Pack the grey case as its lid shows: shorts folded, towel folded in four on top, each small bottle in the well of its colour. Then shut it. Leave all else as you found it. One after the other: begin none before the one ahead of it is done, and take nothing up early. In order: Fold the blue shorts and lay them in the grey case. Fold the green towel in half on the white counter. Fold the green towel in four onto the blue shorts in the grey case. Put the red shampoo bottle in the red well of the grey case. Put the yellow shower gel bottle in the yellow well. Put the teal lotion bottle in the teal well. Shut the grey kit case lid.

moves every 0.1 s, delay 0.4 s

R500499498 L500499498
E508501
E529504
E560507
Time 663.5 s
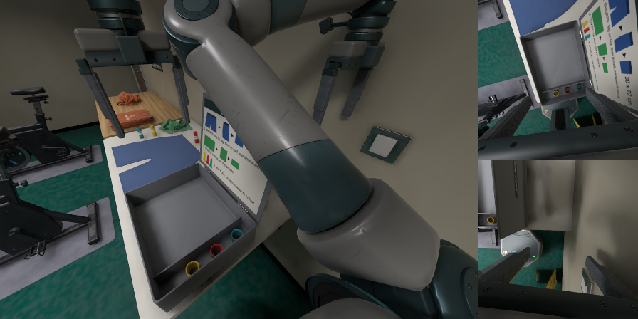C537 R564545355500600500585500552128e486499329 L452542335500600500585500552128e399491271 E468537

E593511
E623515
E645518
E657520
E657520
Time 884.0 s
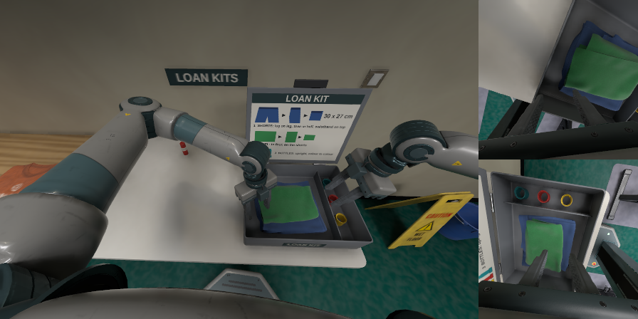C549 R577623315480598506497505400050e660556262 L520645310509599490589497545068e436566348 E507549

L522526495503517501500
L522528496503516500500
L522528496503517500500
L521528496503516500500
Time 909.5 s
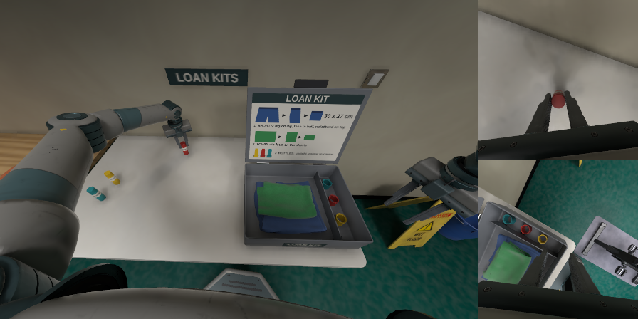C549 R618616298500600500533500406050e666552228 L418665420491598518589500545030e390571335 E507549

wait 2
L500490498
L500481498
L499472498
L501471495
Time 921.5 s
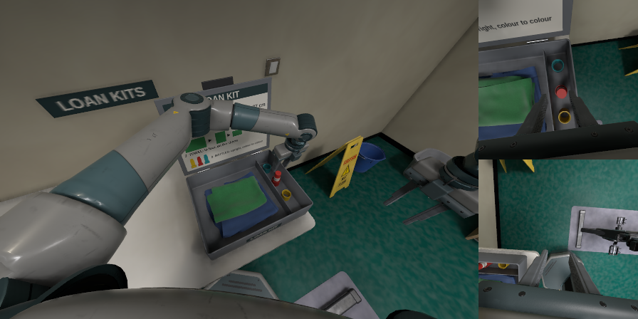C549 R617617298500600500533500406050e666552229 L545645363492598518591500542050e467563345 E507549

hold
L480496494500499500503
L461493488
L445491483500498500500
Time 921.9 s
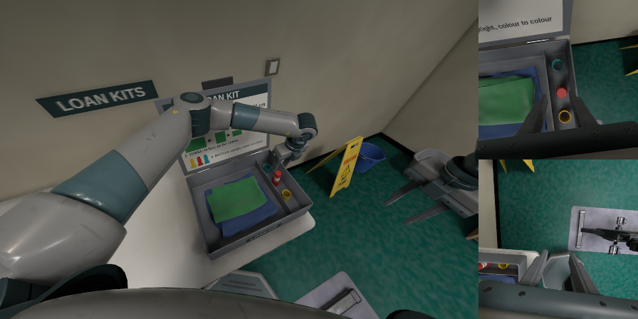C549 R617617298500600500533500406050e666552229 L545645363492598518591500542050e467563345 E507549

L442490481500497500500
L442490481
L443490481499497500504
L442490481499497500500
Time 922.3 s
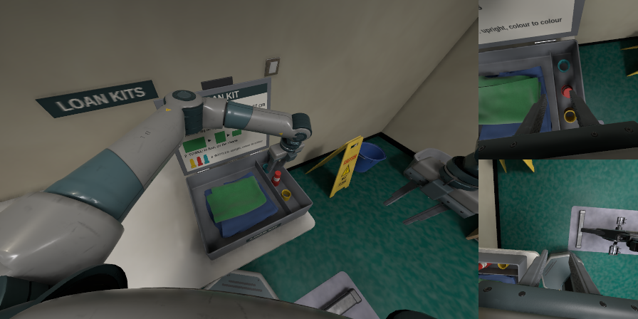C549 R617617298500600500533500406050e665552229 L535643360492598518591500542053e456561347 E507549

L442490481499497500500
L442490481500497501500
L442490481500497501503
L442490481499497501500
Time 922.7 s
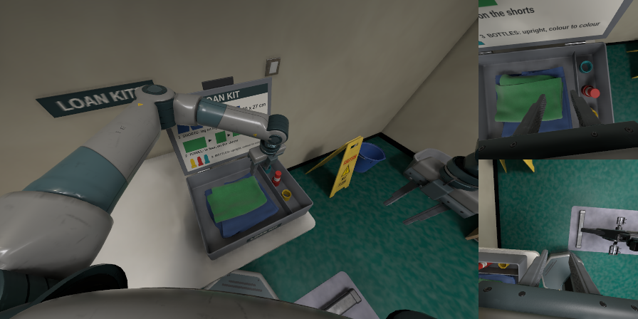C549 R617617298500600500533500406050e666552229 L519640355492598518589499545057e443559349 E507549

L442491482499496501500
L440494486499495501500
L438497491500492501500
L436498494500491500500
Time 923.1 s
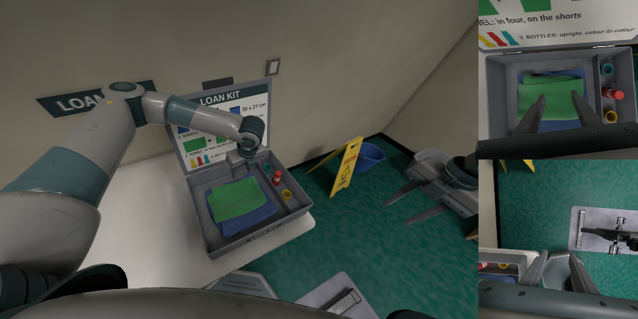C549 R617617298500600500533500406050e666552228 L497637348491598518587499548060e420557347 E507549

L436499495499490500500
L436499495499490500500e442495471
L436500495499490501500
L437499495500491501500
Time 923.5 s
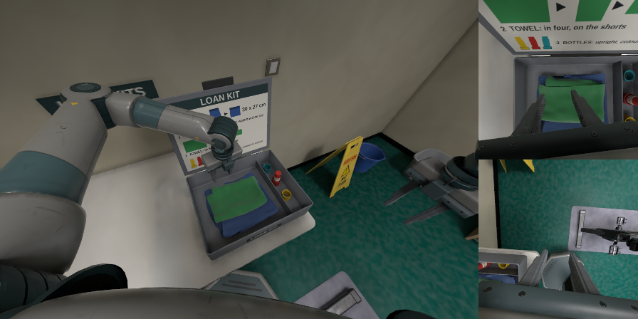C549 R617617298500600500533500406050e666552228 L477635345489598517583499555060e400556342 E507549

L437499496500491501500
L437499496500490500500
L436500496500490500500
L437500495500490500500
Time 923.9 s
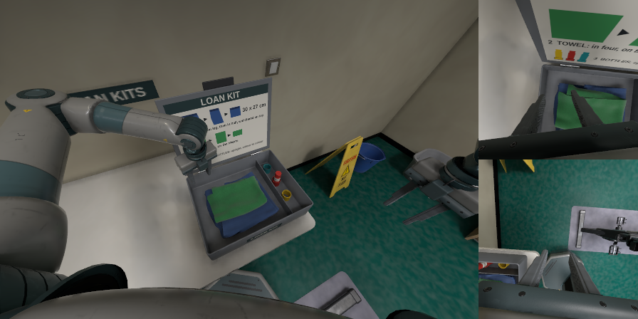C549 R618617298500600500533500406050e666552228 L455636343488598515577500564060e380555331 E507549

L437499495500491501500e456496451
L437499495500490501500e461496450
L437499494500490501500e463496448
L439500489500490500500
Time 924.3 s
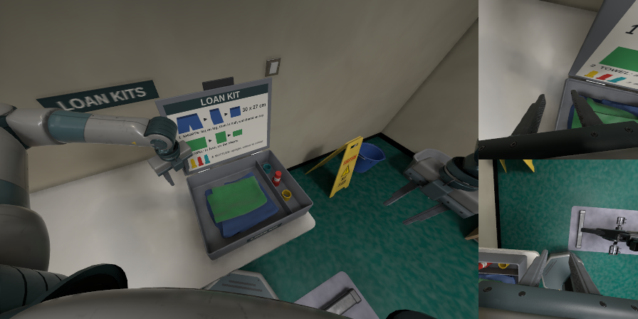C549 R618617298500600500533500406050e667552228 L434636343486598514569500573060e361555315 E507549

L440501483500490500500
L441501479500489501500
L441501477500489501500
L441501477500489501500
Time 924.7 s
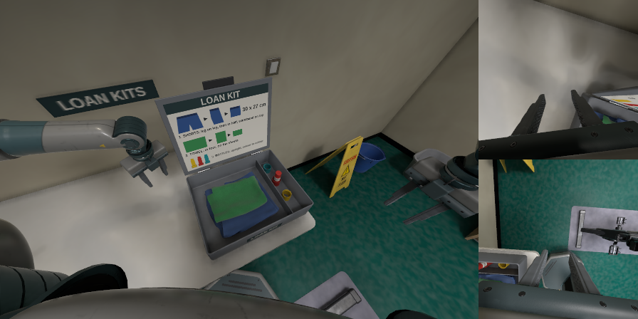C549 R618616298500600500533500406050e667552229 L413635341485598512560500580060e348553296 E507549

L441502477500489500500
L441502477500489500500
L442502476500489501500
L442501476500490501500
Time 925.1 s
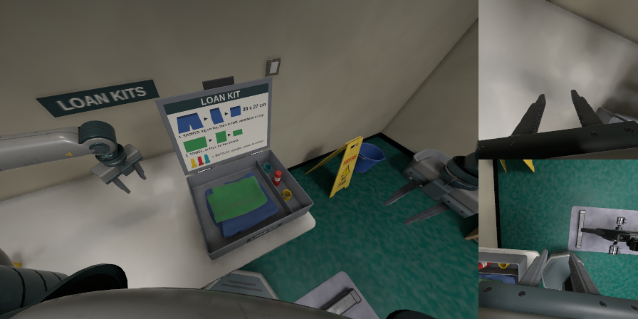C549 R618616298500600500533500406050e667552229 L392636334483598510549500587060e338554275 E507549

L442501476500490501500
L442501477500489500500e498502449
L442501477500489500500
L442501477501489501500
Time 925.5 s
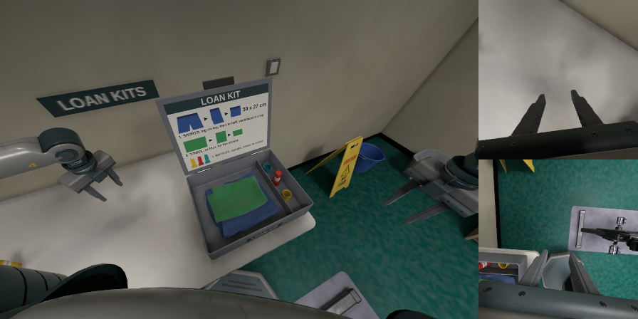C549 R618616298500600500533500406050e667552229 L372637327482598507538500593060e334554255 E507549

L442502475500489501500
L445505470500490501500e504502461
L449509464500491501500
L452512459500492501500
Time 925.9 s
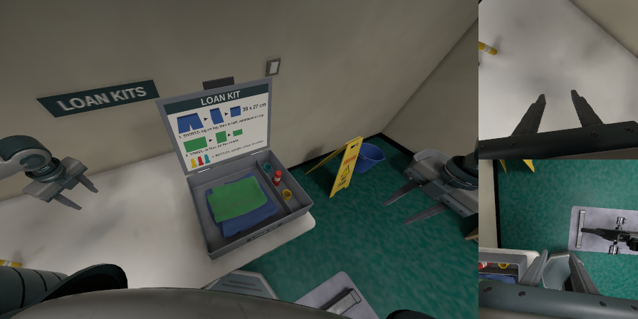C549 R618616299500600500533500406050e667552229 L352638319482598505526500597060e333555239 E507549

L453512457500492501500
L452512457500491500500e508499463
L452512457500491500500e509503465
L453513458500491500500
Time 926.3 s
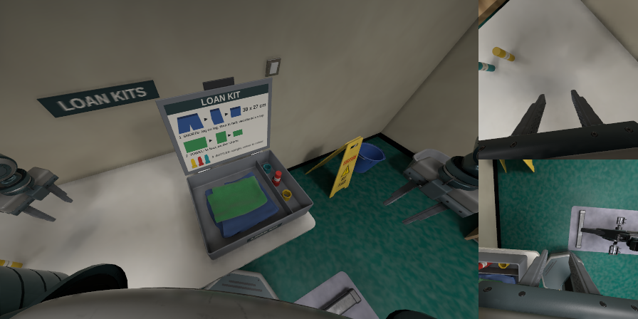C549 R618617299500600500533500406050e667552229 L334641308481598503515500599060e335555224 E507549

L453512458500492501500
L453512458500492501500
L453512457500492501500e508503478
L453512457500491501500e507504481
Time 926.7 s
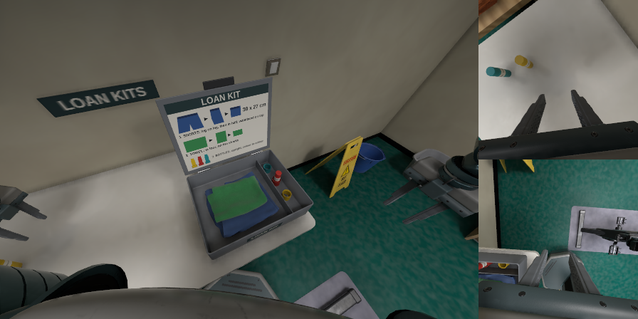C549 R618617299500600500533500406050e667552230 L317645294481598500504500600060e338555212 E507549

L455512460501492501500e506507485
L468508470500494501500
hold
hold
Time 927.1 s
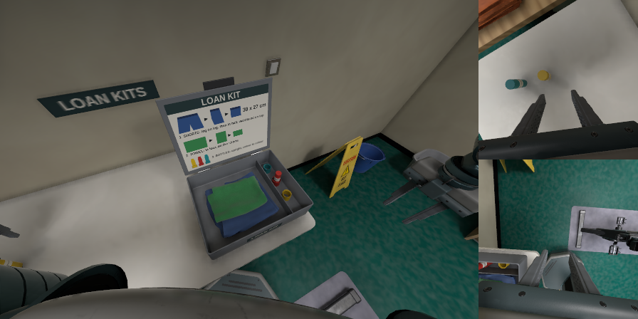C549 R618617299500600500533500406050e667552230 L301650280481598499495500600060e340556205 E507549

hold
L501499499500500500500
hold
hold
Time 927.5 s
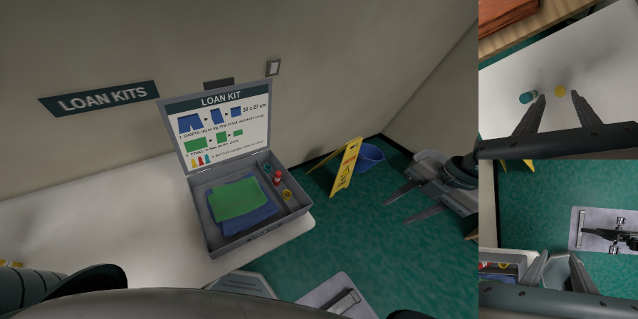C549 R618617299500600500533500406050e667552230 L293652273480598498489500599060e341557203 E507549

L498508500500500500497
L496516501
L494523501
L493525501500500500495e497511510
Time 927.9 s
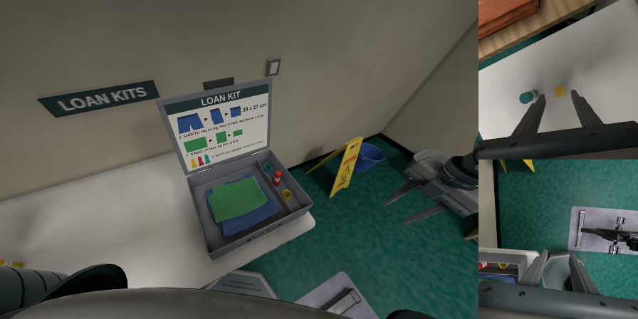C549 R618617299500600500533500406050e667552230 L293652273480598498489500599060e341556203 E507549

L493525500
L494523500
L496515500
L498507500
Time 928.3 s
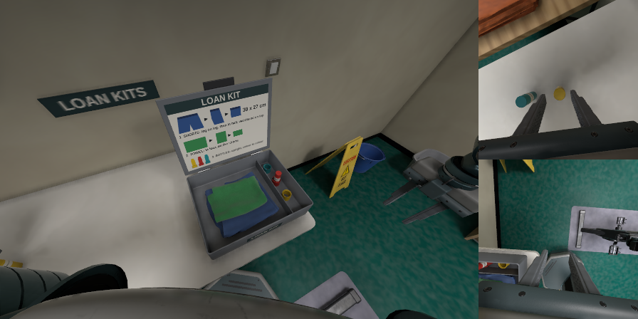C549 R618617299500600500533500406050e667552230 L291659273481598497489501599052e340558206 E507549

hold
L501499499
L501499499
hold
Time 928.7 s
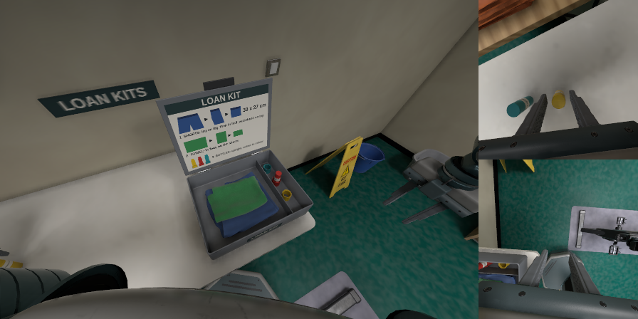C549 R618617299500600500533500406050e667552230 L290666273481598497489501599052e339561209 E507549

hold
L501499499
L502499500
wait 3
L500499499501500500495
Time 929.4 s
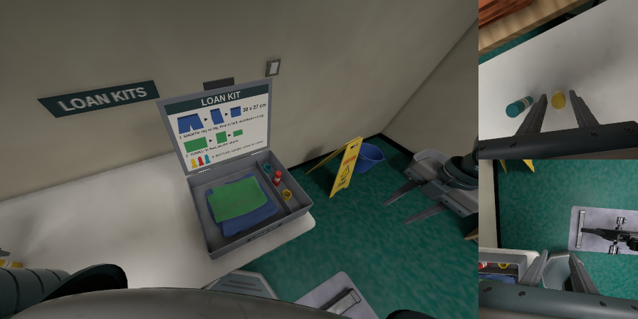C549 R618617299500600500533500406050e667552230 L290666273481598497489500599052e339561209 E507549

hold
L500499499500500500495
hold
L500499499500500500495
hold
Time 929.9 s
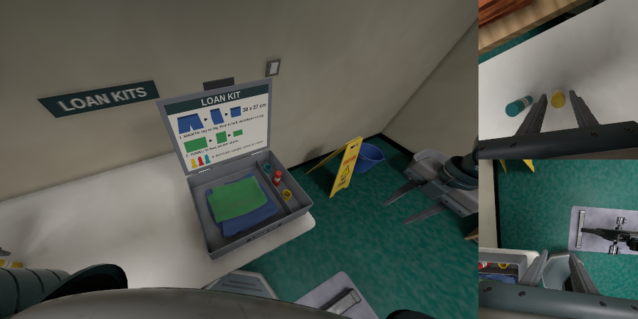C549 R618617299500600500533500406050e667552230 L290666274481598498489500599047e339561208 E507549

L501499499500500500495
hold
L501499499500500500495
hold
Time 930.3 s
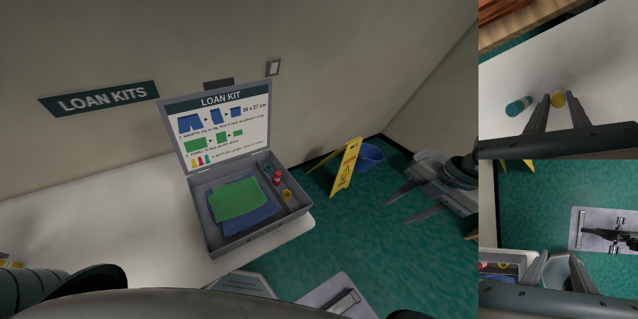C549 R618617299500600500533500406050e667552230 L290666274481598498489500599038e339561209 E507549

L500499499500500500495
hold
L500499500500500500495
hold
